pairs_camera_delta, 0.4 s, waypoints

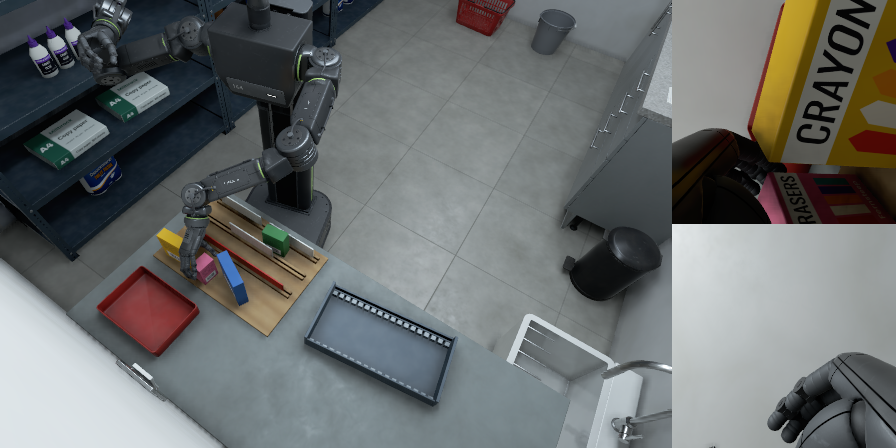R -531 -376 945, 58 78 -24, -68 31 -66, 17, tips 13 24 104, 18 54 106, 3 54 105, -10 55 102, -23 57 92. L -376 113 1155, 34 75 57, 61 -64 48, 76, tips 13 5 104, 18 -83 105, 3 -84 105, -10 -84 102, -23 -82 89. Base. Camera 1121, 6 -56 -83

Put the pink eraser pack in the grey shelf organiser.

R: position x=+0 y=+0 z=+0 rotation rx=+0.0 ry=-0.1 rz=+0.0 grip=-1 thumb thumb_x=+0 thumb_y=+0 thumb_z=+0 index index_x=+0 index_y=+0 index_z=+0 middle middle_x=+0 middle_y=+0 middle_z=-1 ring ring_x=+0 ring_y=+0 ring_z=+0 little little_x=+0 little_y=+0 little_z=+0 | L: position x=+0 y=+0 z=+1 grip=-11 thumb thumb_x=+0 thumb_y=-6 thumb_z=+0 index index_x=+0 index_y=+6 index_z=+0 middle middle_x=+0 middle_y=+4 middle_z=+0 ring ring_x=+0 ring_y=+6 ring_z=+0 little little_x=+0 little_y=+5 little_z=+2
